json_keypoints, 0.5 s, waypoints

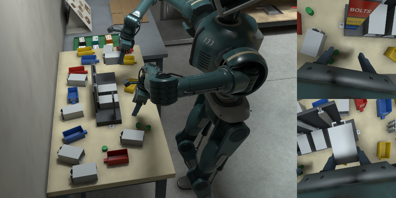R 439 -282 1040, 35 -2 -94, -5 -100 0, 56. L 406 16 972, 34 -6 -94, -18 -98 0, 77. Base. Camera 523 967 1875, -14 -73 -67, -98 18 0
{"right": {"points": [397.2, -279.7, 1152.1, 440.5, -244.1, 1039.4, 437.1, -319.5, 1039.6]}, "left": {"points": [365.0, 23.4, 1084.1, 397.4, -31.9, 971.5, 414.7, 64.1, 971.6]}, "base": [0.0, 0.0, 0.000]}

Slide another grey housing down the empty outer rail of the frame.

{"right": {"points": [448.2, -242.8, 1192.5, 490.7, -209.9, 1080.0, 490.0, -277.3, 1080.2]}, "left": {"points": [366.3, 154.7, 1066.7, 389.0, 96.5, 953.3, 419.8, 189.0, 953.9]}, "base": [-0.2, -0.1, 0.000]}
